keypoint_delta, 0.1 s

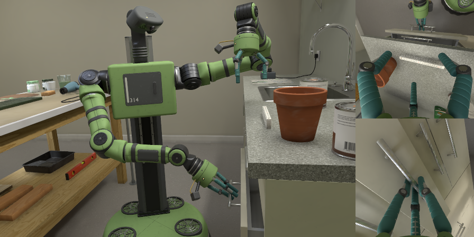R 162 484 866, 78 60 -17, -58 80 13, 18. L 224 105 931, -7 95 -32, -31 28 91, 102. Camera 515, -1 23 97, 100 6 0

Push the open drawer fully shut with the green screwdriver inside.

R535503492495506499517478494 L500500500500500499500500499
